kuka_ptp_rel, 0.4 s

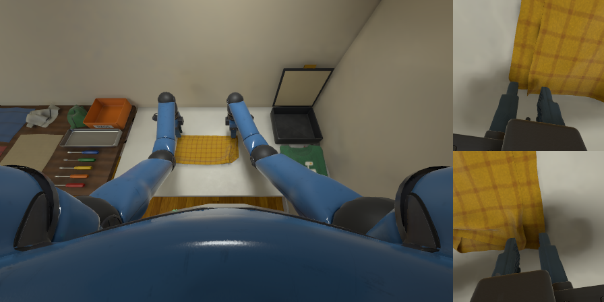R joints -18 39 54 3 -102 -72, 588 -38 52, -17 0 -99, 99 0 -17, 27. L joints 7 34 63 -1 -107 -97, 589 280 52, -17 -1 -98, -98 0 17, 26. Torso joints 670. Base. Head 0 63. Camera 94 0 796, 45 0 -89, 0 -100 0

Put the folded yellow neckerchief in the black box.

R: PTP_REL {A1 -1.03, A2 -0.21, A3 3.04, A4 -1.07, A5 -1.15, A6 -3.59}
R: GRIP(29.9)
L: PTP_REL {A1 0.17, A2 -4.60, A3 11.31, A4 1.64, A5 -3.47, A6 5.26}
L: GRIP(30.5)
